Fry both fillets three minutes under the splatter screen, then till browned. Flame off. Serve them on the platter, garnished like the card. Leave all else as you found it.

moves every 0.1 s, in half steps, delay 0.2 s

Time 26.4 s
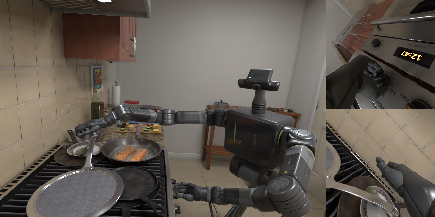C512 R412593482459591497413460472000t565595579i523581605m505584611r487579606l468569591e511574542 L521649466400499498502452412030t514475624i520429625m504430625r488436622l472434609e604592392

hold
hold
hold
hold
hold
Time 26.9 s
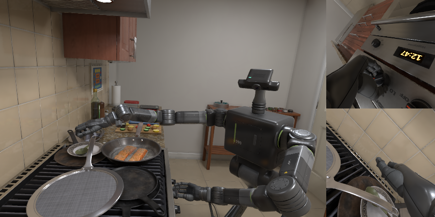C512 R412593482459591497413460472000t565595579i523581605m505584611r487579606l468569591e511574542 L521649466400499498502452412030t514475624i520429625m504430625r488436622l472434609e604592392

hold
hold
hold
hold
hold
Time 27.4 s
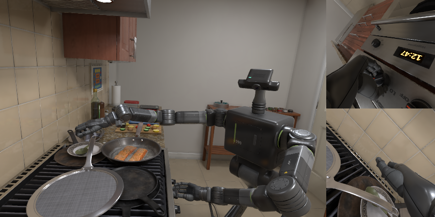C512 R412593482459591497413460472000t565595579i523581605m505584611r487579606l468569591e511574542 L521649466400499498502452412030t514475624i520429625m504430625r488436622l472434609e604592392

hold
hold
hold
Lt500458481m501515494
hold
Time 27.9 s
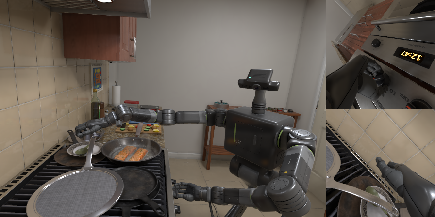C512 R412593482459591497413460472000t565595579i523581605m505584611r487579606l468569591e511574542 L521649466400499498502452412030t514475624i520429625m504430625r488436622l472434609e604592392

hold
hold
hold
hold
hold
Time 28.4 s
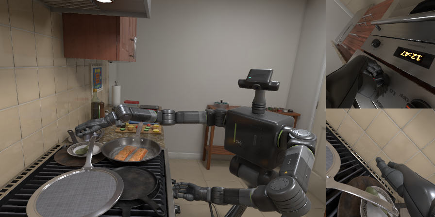C512 R412593482459591497413460472000t565595579i523581605m505584611r487579606l468569591e511574542 L521650466400500498502452412030t513475624i520429625m504430625r488436622l472434609e604592392

hold
hold
hold
hold
hold
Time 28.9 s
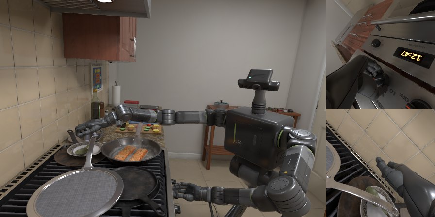C512 R412593482459591497413460472000t565595579i523581605m505584611r487579606l468569591e511574542 L521650466400500498502452412030t513475624i520429625m504430625r488436622l472434609e604592392

hold
hold
hold
hold
hold
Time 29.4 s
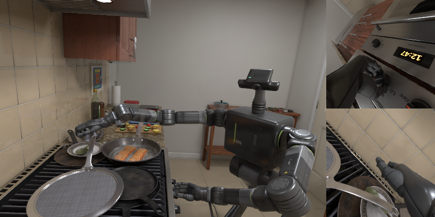C512 R412593482459591497413460472000t565595579i523581605m505584611r487579606l468569591e511574542 L521650466400500498502452412030t513475624i520429625m504430625r488436622l472434609e604592392

hold
hold
Lt502458481
hold
hold
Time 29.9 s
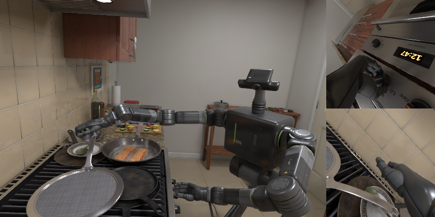C512 R412593482459591497413460472000t565595579i523581605m505584611r487579606l468569591e511574542 L521650466400500498502452412030t513475624i520429625m504430625r488436622l472434609e604592392

hold
hold
hold
hold
hold
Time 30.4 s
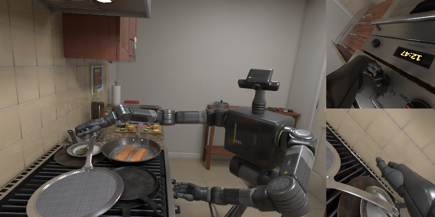C512 R412593482459591497413460472000t565595579i523581605m505584611r487579606l468569591e511574542 L521650466400500498502452413030t513475624i520429625m504430625r488436622l472434609e604592392

hold
hold
hold
hold
hold
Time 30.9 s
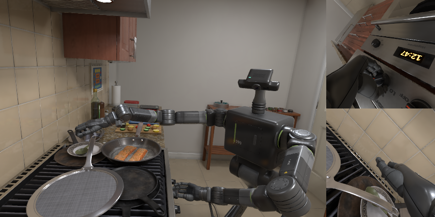C512 R412593482459591497413460472000t565595579i523581605m505584611r487579606l468569591e511574542 L521650466400500498502452413030t513475624i520429625m504430625r488436622l472434609e604592392

hold
hold
hold
hold
hold
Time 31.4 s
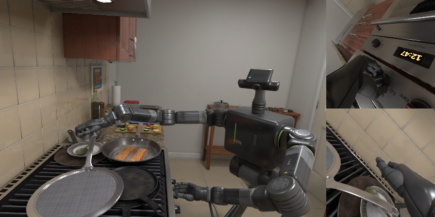C512 R412593482459591497413460472000t565595579i523581605m505584611r487579606l468569591e511574542 L521650466400500498502452413030t513475624i520429625m504430625r488436622l472434609e604592392

hold
hold
hold
Lt503458481
hold
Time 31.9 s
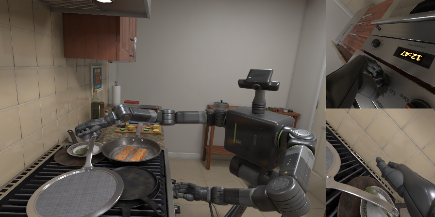C512 R412593482459591497413460472000t565595579i523581605m505584611r487579606l468569591e511574542 L521650466400500498502452413030t513475624i520429625m504430625r488436622l472434609e604592392

hold
hold
hold
hold
hold
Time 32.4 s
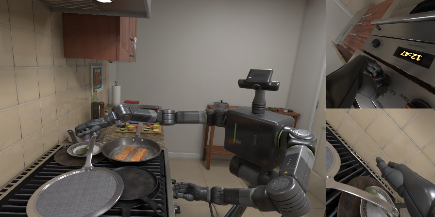C512 R412593482459591497413460472000t565595579i523581605m505584611r487579606l468569591e511574542 L521650466400500498502452413030t513475624i520429625m504430625r488436622l472434609e604592392

hold
hold
hold
R502524502
R504554501
R505576503
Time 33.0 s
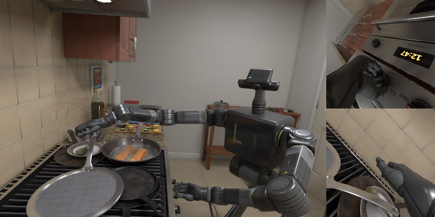C512 R412593482459591497413460472000t565595579i523581605m505584611r487579606l468569591e511574542 L521650466400500498502452413030t513475624i520429625m504430625r488436622l472434609e604592392

R507570503
R509562505
R511550504
R509526503
R506508501
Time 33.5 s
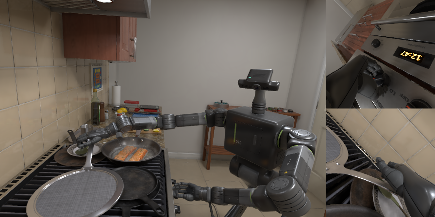C512 R413608483459591497413460472000t565595579i523581605m505584611r487579606l468569591e512582545 L521650466400500498502452413030t513475624i520429625m504430625r488436622l472434609e604592392

hold
hold
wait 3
R500498502 Lt504458481
hold
hold
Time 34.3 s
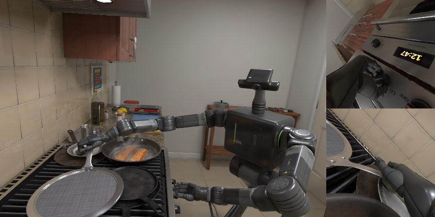C512 R414612483459591497413460472000t565595579i523581605m505584611r487579606l468569591e512584546 L521650466400500498502452413030t513475624i520429625m504430625r488436622l472434609e604592392

hold
Ri500487493m500486492r500486492l502489494
hold
Ri500488492m500487491r501487492l502490493
Ri500490491m500489490r501490490l501492492
Ri500491491m500490490r501491490l501493491
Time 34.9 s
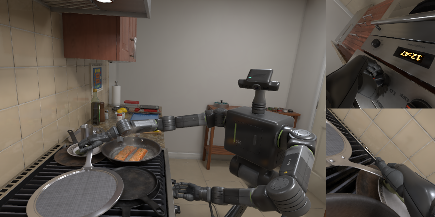C512 R414612483459591497413460472000t565595579i523569598m505571604r487566599l470559585e512584546 L521649466400500498502451413030t514475624i520429625m504430625r488436622l472434609e604592392

Ri500492490m500491489r500492489l500495491
Ri500494490m500493489r500494489l500496491
Ri500494490m500493489r500494489l500496491
Ri500494489m500493488r500494489l500496491
Ri500494489m500494488r500494488l500496491
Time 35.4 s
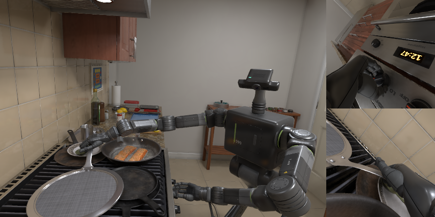C512 R414612483459591497413460472000t565595579i522556582m505557587r488553582l471549571e512584546 L521649466400500498502451413030t514475624i520429625m504430625r488436622l472434609e604592392

Ri500497495m500496492r500497493
Rt499501500i500501500m501500500r500501500l500500501
R502496502t497502500i500500499m500500499r500500499l500501500
Rt495502499i500500499r500500499
Rt496502500i500500499m500500499r500500499l500501500
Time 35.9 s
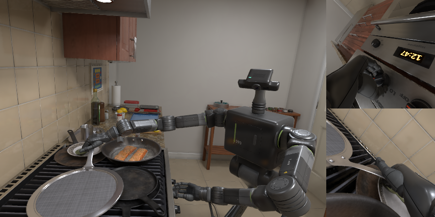C512 R414612483459591497413460472000t564596579i523551573m505550575r488548571l471545563e512584546 L521649466400500498502451413030t514475624i520429625m504430625r488436622l472434609e604592392

Rt496501500i500500498m500500498r500500499l500500499
Rt495502499
Rt497501499r500500498
Rt497501499i500500498m500500498
hold
R502488502t498501500r500500499
R502480502i500500498m500500498
R502474500r500500499
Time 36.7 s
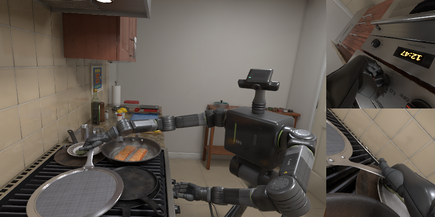C512 R414612483459591497413460472000t555600578i523550569m505550571r488547567l471546561e512584546 L521649466400500498502451413030t514475624i520429625m504430625r488436622l472434609e604592392

R502472500r500500499
R500466500498500502500e498482498
R498458500495500505500m500500499e496480503
R492434501487500510500r500500499
R489414510480498513500i500500498m500500498
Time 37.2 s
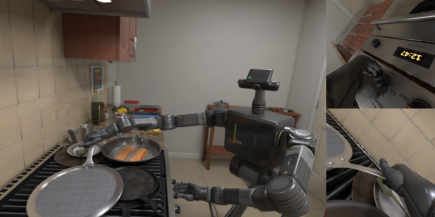C512 R413607483459591497413460472000t554600578i522549568m505550569r488547566l471546561e512582546 L521649466400500498502451413030t514475624i520429625m504430625r488436622l472434609e604592392

R495420547480492513500i500500498r500500499
R506446588485486508500m500500498r500500498l500500499
R515476619490482504500i501502495m500500497r500500497 Lt505459481m500516493
R518492627494480499500m500500497l500500499
R520500626494478499500i501502494m500500497r500500497l500500499
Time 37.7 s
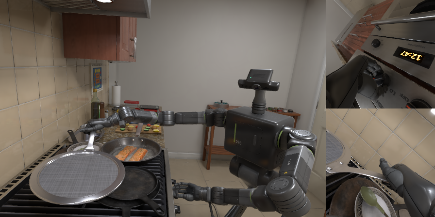C512 R412592490451586487418449473000t554600578i522547571m505550567r488547564l471546561e512579557 L521649466400499498502451413030t514475624i520429625m504430625r488436622l472434609e604592392

R521500624496478499500m500501497e537490608
R521502624495478497500i500501495m500501497r500500497l500500499
R521502624495478497500m500501497l500500499
R523508624495478497500m500501497r500501497l500500499
R523510620495480497500i500501496m500501497r499501497l500500499
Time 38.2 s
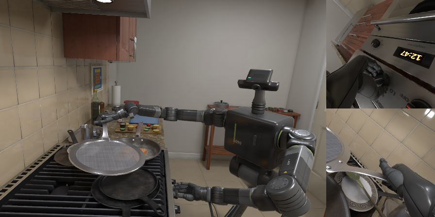C512 R416591520453586478425448459000t554600578i523547568m505549564r488547560l471546559e520578584 L521650466400499498502451413030t514475624i520429625m502431624r488436622l472434609e604592392

R522520602495482497500m500501497l500500499
R518526578493484497500i500501496m500501497r500501497l500500499
R514536548495490497500m500501497r500501497l500500499
R507538521i500501496m500501497l500500499
R505526503m500501497r500501497l500500499
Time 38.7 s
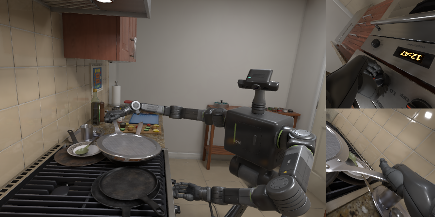C512 R421596547457586471432448448000t554600578i522546566m505549562r487546558l471546558e529579598 L521650466400499498502451413030t514475624i520429625m502431624r488436622l472434609e604592392

Ri500501496m500501497r500501497l500500499
R504496499m500501497l500500499
Rm500501497r500501497l500500499
Ri501501496l500500499
Rm500501497r500501497
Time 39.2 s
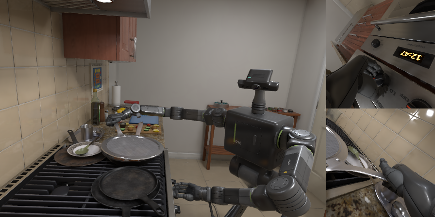C512 R421602550458586470433448447000t554600578i522545564m505548561r488545556l471546556e530580599 L521650466400500498502451413030t514475624i520429625m502431624r488436622l472434609e604592392

Rl500500499
R506494497i500501496m500501497
Rm500501497r500501497l500500499
Rt503499500
Rt506497501i500501496m500501497l500500499
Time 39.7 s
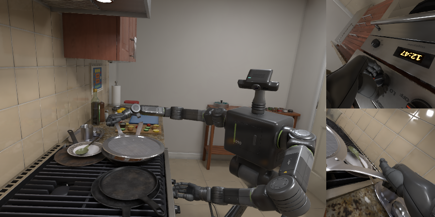C512 R421602550458586470433448447000t554600578i523544562m505547560r488544554l471547555e530580600 L521650466400499498502451413030t514475624i520429625m502431624r488436622l472434609e604592392

Rt508496501
Rt508496501m500501497
R496496499i500501496l500500499 Lt504458481m502514494
R484498499m500501497
R477504497
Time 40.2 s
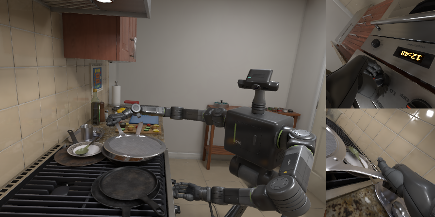C512 R421602549458586470433448447000t561597579i523543561m505546559r488544554l471546554e531580600 L521650466400499498502451413030t514475624i520429625m502431624r488436622l472434609e604592392

R484510499l500500499
R492512499m500502497
hold
Rl500500499
hold
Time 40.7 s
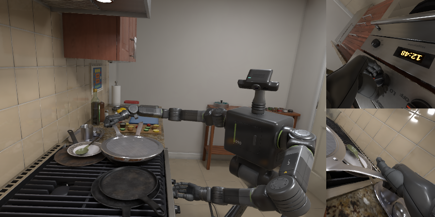C512 R417604549458586470433448447000t564596579i523543561m505546559r488544553l471546554e527582595 L521649466400499498502451413030t514475624i520429625m503431624r488436622l472434609e604592392

R504496499495500497500
hold
Rl500500499
R504496499498500498500t500500501m500501497
Ri500501508m500499509r500498510l500499508
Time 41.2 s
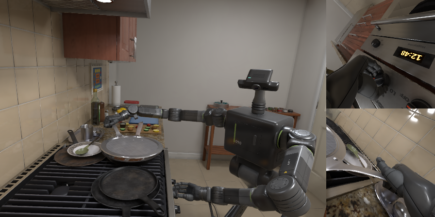C512 R417604549459586469433448447000t564596579i523543560m505546559r488544553l471546553e527582595 L521649466400499498502451413030t514475624i520429625m503431624r488436622l472434609e604592392

Rt500500501i499513531m500510536r500507535l500506527
R502496502498500498500i500532541m500535550r499529549l498519535
R502500502i500533531m500538539r497533538
Ri501523513r497526517
Ri501512504m500512503r500512505l499508503
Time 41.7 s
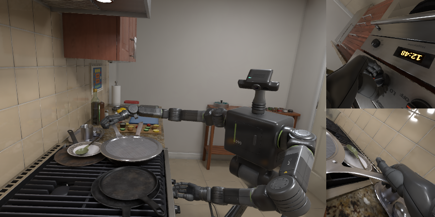C512 R417604549459586469432449447000t564596580i522562598m505564604r487558597l470555585e527582595 L521649466400499498502451413030t514475624i520429625m503431624r488436622l472434609e604592392

Rr500506502l499506502
Rm500502500
Ri500501500
hold
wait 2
Lt503458481i500526491
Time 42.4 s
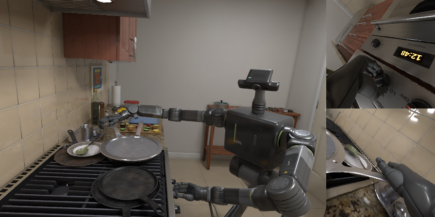C512 R417604549459586469432449447000t564596580i523580605m505584611r486578606l468569591e527582595 L521649466400499498502451413030t514475624i521430625m503431624r488436622l472434609e604592392

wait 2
R502496500
R506488499504498501500
R508480501508496501500
R510474502510494500500
R512470502508496501500
R512464502508496501500
R510456502506498501500
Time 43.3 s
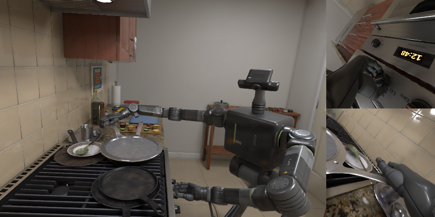C512 R418602549460587472434451444000t564596580i523580605m505584611r486578606l468569591e527581595 L521649466400499498502451413030t514475624i522430625m503431624r488436622l472434609e604592392

R510440502
R512428502e503474504
R513428504
R511444504
R506468501
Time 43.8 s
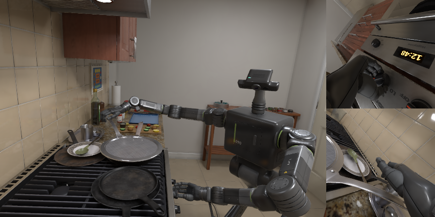C512 R420590550460588475435453440000t564596580i523580605m505584611r486578606l468569591e527577596 L521649466400499498502451413030t514475624i522430625m503431624r488436622l472434609e604592392

hold
hold
hold
hold
hold
R502498502
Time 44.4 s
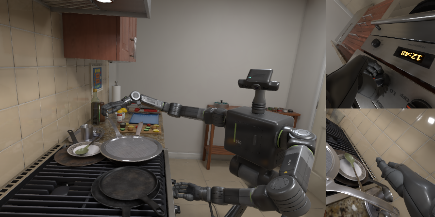C512 R421583550460588475435453440000t564596580i523580605m505584611r486578606l468569591e527574596 L521649466400499498502451413030t514475624i522430625m503431624r488436622l472434609e604592392

hold
hold
hold
hold
hold
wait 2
